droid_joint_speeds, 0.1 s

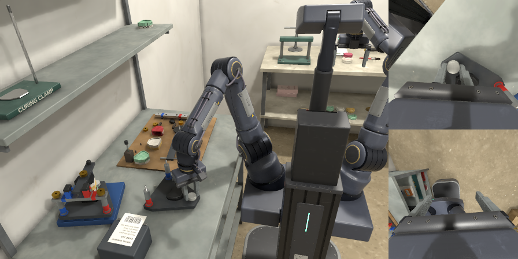R joints -24 19 7 55 -21 115 24, 418 -153 311, 0 0 -100, 0 -100 0, 110. L joints 34 -2 -120 109 18 63 60, -213 397 38, 0 0 -100, -67 74 0, 31. Torso joints 355. Base. Camera -953 124 799, 81 26 -53, 27 -96 -7

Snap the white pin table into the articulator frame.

[0.00, 0.00, 0.00, 0.00, 0.00, 0.00, 0.00, 0.00, -0.02, -0.04, 0.02, 0.06, -0.03, -0.09, 0.03, 0.80, 0.000, 0.000, 0.000, 0.00]
